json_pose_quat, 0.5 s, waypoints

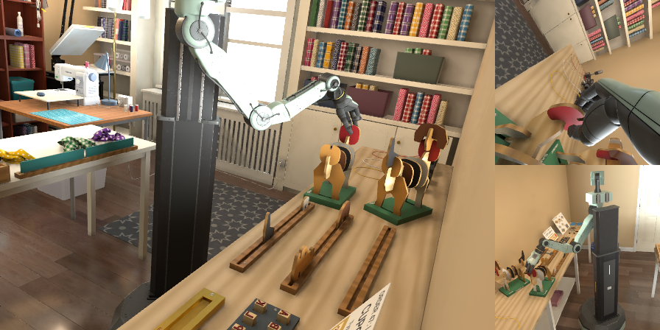R -109 726 284, 27 40 -87, -77 63 5, 23, tips 19 34 149, 30 77 150, 9 76 150, -13 51 74. Base. Camera 1537 -10 632, -94 16 -31, 13 99 11
{"arm": {"position": [-0.109, 0.726, 0.284], "rotation": [0.217, -0.409, 0.877, 0.129], "gripper": 0.023, "thumb": [0.019, 0.034, 0.149], "index": [0.030, 0.077, 0.150], "middle": [0.009, 0.076, 0.150], "ring": [-0.013, 0.051, 0.074]}, "base": [0.000, 0.000, 0.000]}

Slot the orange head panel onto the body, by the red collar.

{"arm": {"position": [-0.071, 0.705, 0.340], "rotation": [0.204, -0.375, 0.896, 0.118], "gripper": 0.026, "index": [0.031, 0.079, 0.150], "middle": [0.009, 0.079, 0.150], "ring": [-0.013, 0.049, 0.079]}}
